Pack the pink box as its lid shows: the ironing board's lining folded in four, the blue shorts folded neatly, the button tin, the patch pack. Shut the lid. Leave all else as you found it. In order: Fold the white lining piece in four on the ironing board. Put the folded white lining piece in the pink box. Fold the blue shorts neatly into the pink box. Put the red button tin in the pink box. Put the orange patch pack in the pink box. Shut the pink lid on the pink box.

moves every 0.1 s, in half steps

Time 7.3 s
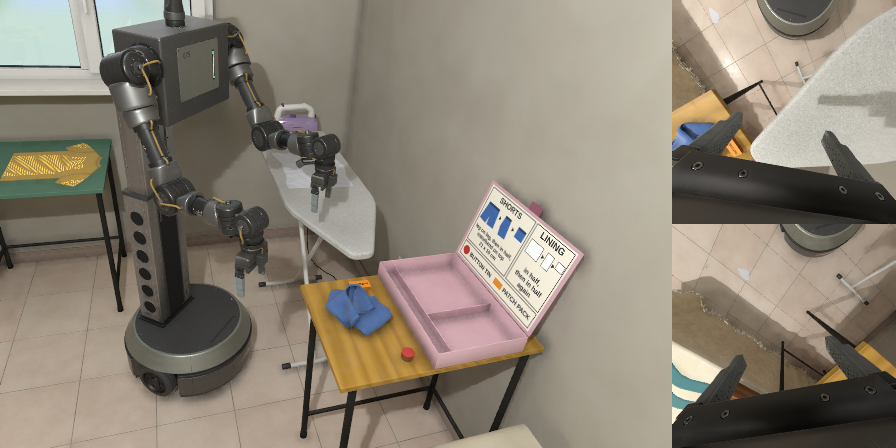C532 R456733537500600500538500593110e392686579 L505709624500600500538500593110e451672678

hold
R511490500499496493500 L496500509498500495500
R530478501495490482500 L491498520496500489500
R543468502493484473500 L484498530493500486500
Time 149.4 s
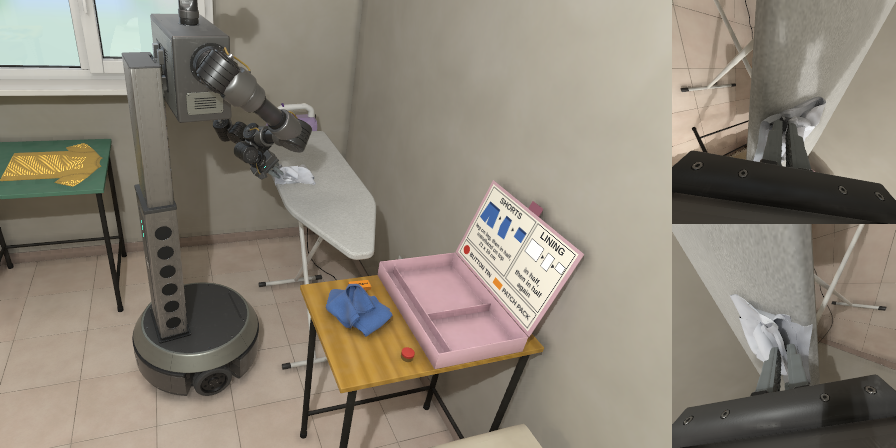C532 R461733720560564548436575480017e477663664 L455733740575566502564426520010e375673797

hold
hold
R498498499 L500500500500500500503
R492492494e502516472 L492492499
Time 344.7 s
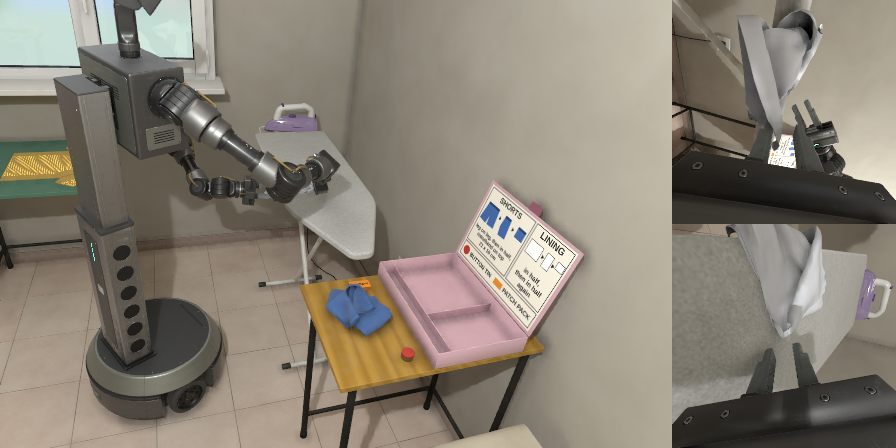C532 R499727691491567573468428562025e475671587 L460734685598510518509401505027e355701714

R498482486496500498500 L487510500499500508506
R497482488496500498500 L483512499499500508500
R499480488496500498500 L481512498499500508505
R496482489495498498500e507482490 L472512498
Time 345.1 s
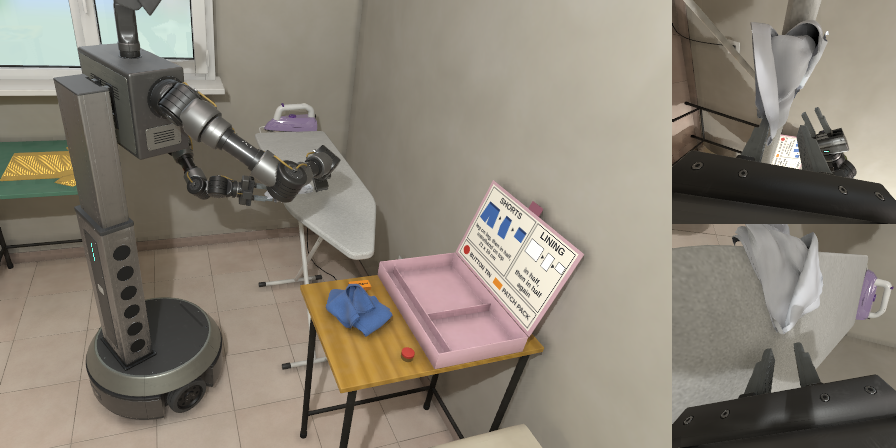C532 R498723689492569572467430564028e476669584 L456737685597516518515401506038e353701717

R495484491e508482493 L462508501499500502506
R496484494496500498500 L457506502
R496484494496500498500 L458506501
R497488497 L474504499
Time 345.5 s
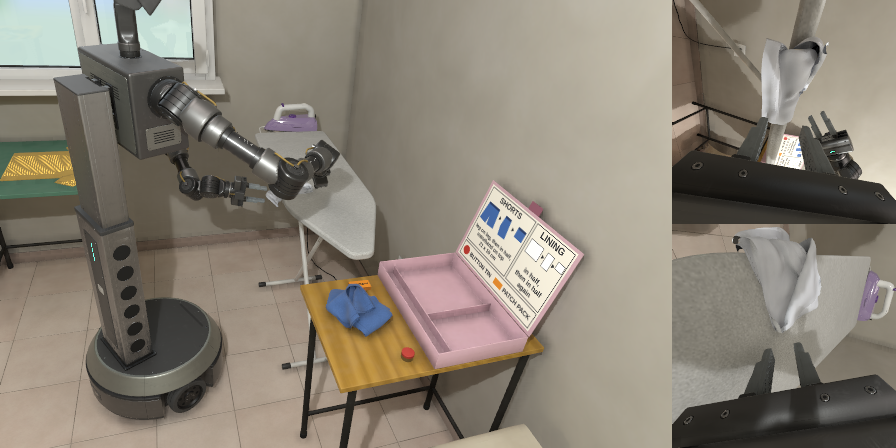C532 R498719687493571570466433566028e477665583 L448738685597517518516402507044e348703720

R499496497498500499500 Le502498505
hold
hold
hold
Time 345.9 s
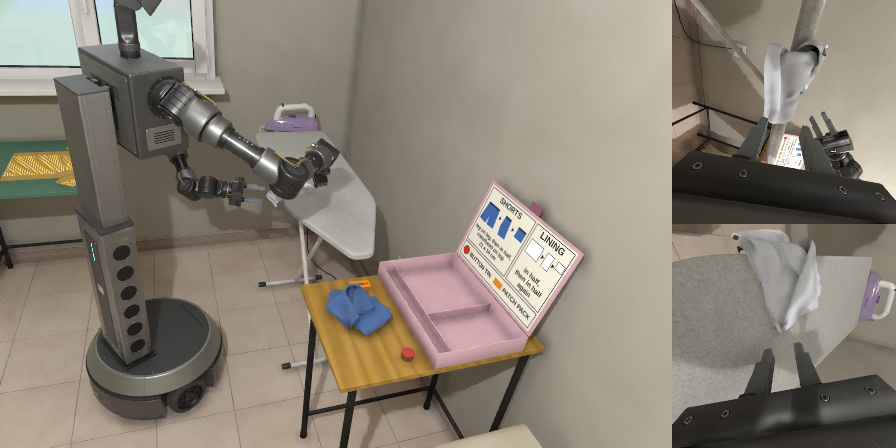C532 R498719687493572569466433566028e477665583 L447739685597517518516402507044e349703720

hold
hold
hold
hold
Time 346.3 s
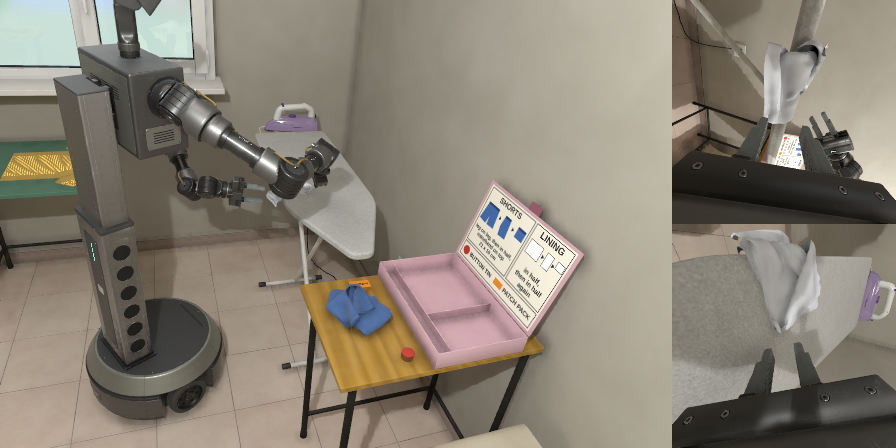C532 R498719687493572569465433566028e477665583 L447738685597517518516401507044e349703720

R494498499500492489500 L499496506501500503500
R489496500502486477503 L497492512500500504503
R487494499502482472500 L497490516499500506500
R487494499502482472505 L497490516500502504500
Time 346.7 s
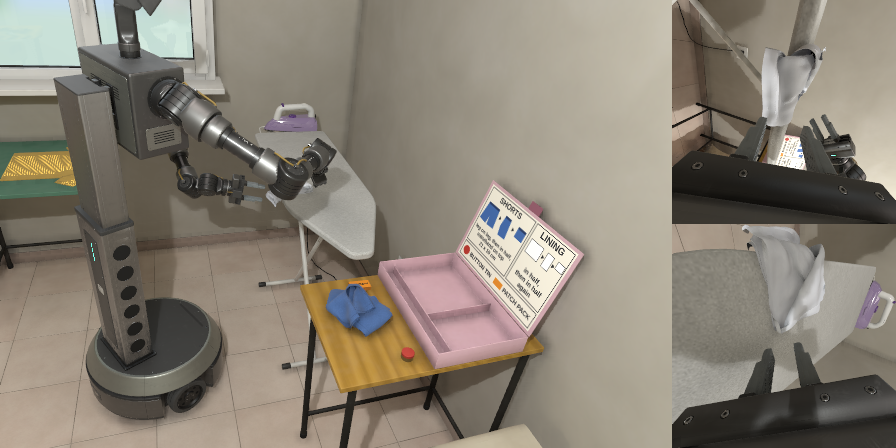C532 R496718687496572569452438562031e477665581 L447737687596520518519402507047e349702723

R487494499502482472500 L498492519500502504500
R487496499500482471500 L497494516500500504500
R487494499500482471500 L498492514499500506500
R487494499502484472503 L497492516499500506503
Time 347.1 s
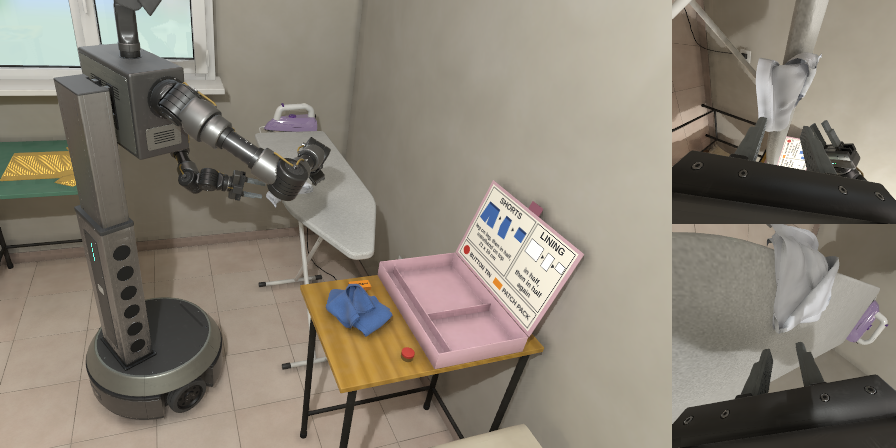C532 R493717686502572569432451554033e477664578 L446736690596523517523403507047e348700729

R487494499502484472500 L497490516500500504500
R487496499502482472500 L497492516500500504500
R489494500502482472500 L497492516500500504500
R487494499502482472504 L497492516499500506500
